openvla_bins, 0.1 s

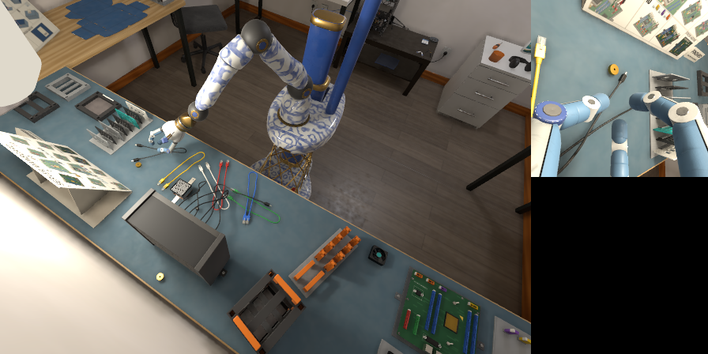R -447 -134 1016, -79 44 43, -46 -89 6, 26, tips 0 -21 146, 18 10 147, -18 11 146. Base. Camera 953, 7 -52 -85

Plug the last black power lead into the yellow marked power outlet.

113 120 140 125 136 138 46 128 128 128 128 128 128 128 128 128 128 128 128
